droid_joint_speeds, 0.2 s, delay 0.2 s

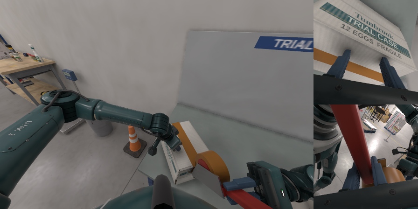R joints -38 44 25 132 128 -86 56, 197 -191 305, -13 97 -19, 70 22 68, 22. L joints 84 16 -104 108 -118 59 -134, 401 -65 203, 24 -33 -91, 81 58 0, 60. Torso joints 501. Base. Camera 114 4 662, 79 3 -62, 4 -100 0

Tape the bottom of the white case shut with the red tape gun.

[0.19, 0.17, -0.15, -0.05, 0.06, 0.09, 0.24, 1.00, 0.00, 0.00, 0.00, 0.00, 0.00, 0.00, 0.00, 0.45, 0.000, 0.000, 0.000, 0.00]
